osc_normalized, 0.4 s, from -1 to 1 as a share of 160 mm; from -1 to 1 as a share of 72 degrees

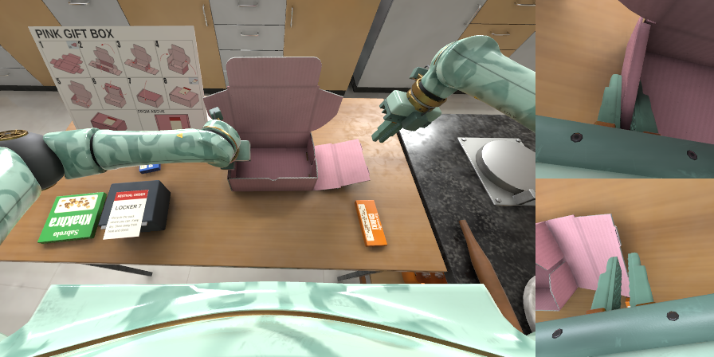R 510 -296 910, 3 24 -97, 0 -97 -24, 10. L 504 99 835, 50 0 -87, 1 -100 0, 9. Base. Head 0 60. Camera 141 0 1336, 50 0 -87, 0 -100 0

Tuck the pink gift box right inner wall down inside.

[0.005, -0.034, -0.003, 0.006, 0.021, 0.002, 0.82, 0.000, 0.000, 0.000, 0.000, 0.000, 0.000, 1.00, 0.000, 0.000, 0.000, 0.000, 0.000]
